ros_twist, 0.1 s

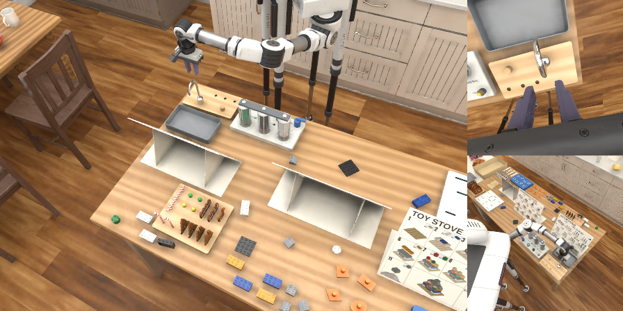R 230 -588 1076, 0 0 -100, -65 -76 1, 29. Base. Camera 1521 -589 2249, -56 6 -82, 21 97 -8

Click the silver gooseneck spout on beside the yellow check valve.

twist: {linear: {x: 0.010, y: 0.011, z: -0.100}, angular: {x: 0.00, y: 0.00, z: 0.05}}
gripper: {position: 0.029}
cmd_vel: {linear: {x: 0.000, y: 0.000}, angular: {z: 0.00}}
